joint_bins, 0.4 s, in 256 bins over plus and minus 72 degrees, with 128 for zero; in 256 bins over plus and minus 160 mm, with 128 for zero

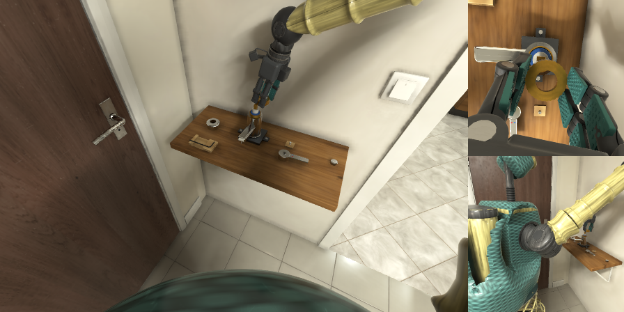R joints 138 30 35 102 -50 -50 -5, 779 -155 184, 15 15 -98, 73 -68 1, 46. Torso joints 599. Base. Head -4 47. Camera 130 -7 587, 68 -5 -73, -7 -100 0

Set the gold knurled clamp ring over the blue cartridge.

123 127 130 127 128 130 119 83 128 128 128 128 128 128
